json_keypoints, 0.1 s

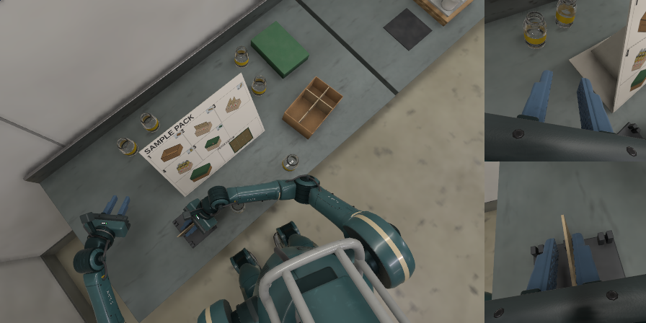R 349 230 75, -14 76 -63, 98 19 0, 18. L 526 348 207, 66 -46 -59, -57 -82 1, 30. Base. Camera 270 49 1121, 18 -11 -98, -50 -87 0
{"right": {"points": [365.8, 139.2, 150.9, 330.1, 226.8, 74.6, 367.4, 233.9, 74.7]}, "left": {"points": [446.7, 403.8, 277.5, 512.2, 327.5, 207.4, 540.7, 368.8, 207.0]}, "base": [0.0, 0.0, 0.000]}

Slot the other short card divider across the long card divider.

{"right": {"points": [365.7, 141.2, 147.9, 330.1, 228.9, 71.7, 367.5, 235.9, 71.8]}}
